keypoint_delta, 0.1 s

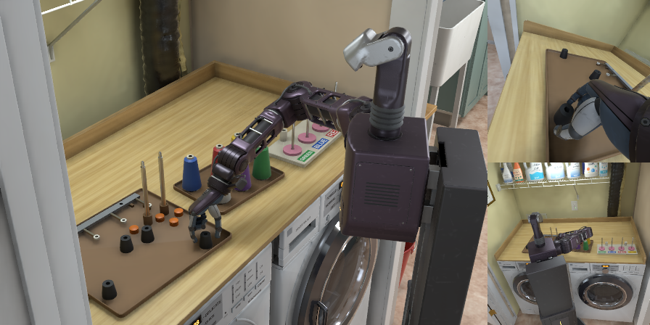R -97 1024 1333, 11 93 -36, -95 -1 -32, 29, tips 12 11 105, 13 68 106, 5 36 63, -8 33 56, -18 33 50. Base. Camera 1054, 0 52 85, 100 0 0

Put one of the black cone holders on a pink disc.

R500500500493500498506500502t500505500i500495500m500500500r500500499l500500500 B500500500
